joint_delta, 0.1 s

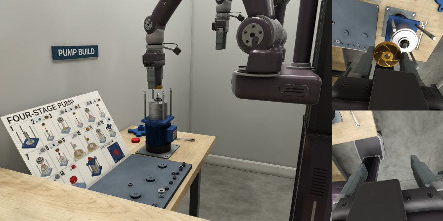R joints 25 -2 -4 134 0 51 -29, 287 -295 1155, 1 0 -100, 6 -100 0, 94. L joints -14 13 43 81 -1 43 18, 445 96 1016, 0 1 -100, 6 -100 -1, 57. Torso joints 775. Base. Camera -24 996 1180, 41 -88 -26, -91 -42 0

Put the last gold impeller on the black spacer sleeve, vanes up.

R500499500500501501499500 L457535483463505517535495
